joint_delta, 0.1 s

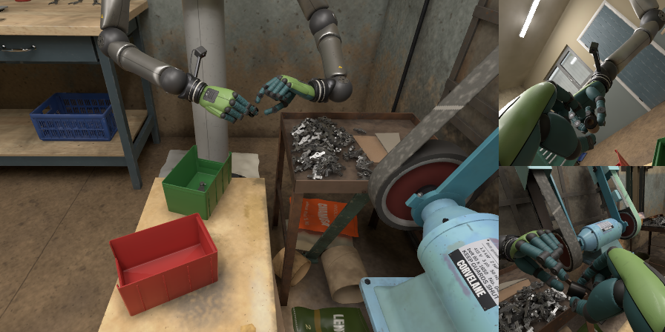R joints 14 15 -39 85 79 -28 -12, 489 81 357, -8 80 -59, 89 32 31, 8, tips 15 29 124, 15 62 125, 7 44 69, -10 40 61, -21 40 55. L joints 19 31 -31 67 -46 74 64, 479 120 369, 14 -81 -57, 7 58 -81, 17, tips 16 -24 124, 15 -68 126, 7 -45 64, -10 -42 56, -22 -42 51. Camera 1266 -77 746, -79 16 -59, 19 98 1

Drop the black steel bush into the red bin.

R493523520517484504540492t502517495i503485494m500500498r500500497l500500499 L480557524538530523516516t500511500i500488499m500501506r500501505l501502504
